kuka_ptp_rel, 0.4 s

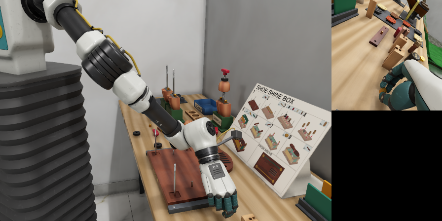R joints -38 58 63 32 -53 137, 35 -760 38, 10 -9 -99, -69 -72 0, 6, tips 15 36 124, 23 58 125, 6 56 125, -10 40 61, -21 40 55. Torso joints 453. Base. Camera -565 -940 536, 80 50 -33, 53 -85 -1

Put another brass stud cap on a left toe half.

PTP_REL {A1 -6.83, A2 4.67, A3 4.83, A4 3.75, A5 0.86, A6 4.83}
GRIP(0.0)
SET_ring({ring_x 0.1, ring_y 0.4, ring_z -2.7})
SET_little({little_x -0.9, little_y 0.8, little_z -2.5})
